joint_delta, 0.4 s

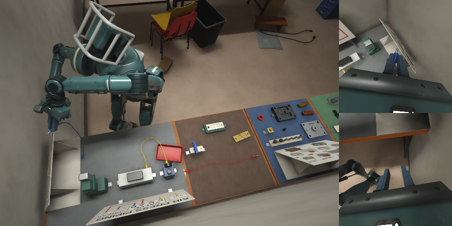R joints -43 60 24 134 -114 60 -16, 320 -316 62, 39 32 -86, 64 -76 1, 32. L joints 143 4 -108 83 -70 69 64, 490 -67 461, 61 -12 -78, -20 -98 0, 11. Torso joints 402. Base. Camera 621 473 1223, -44 -11 -89, -34 94 5

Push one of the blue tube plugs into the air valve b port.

R500500501501501501500500 L588556493725504506714489 B500500500
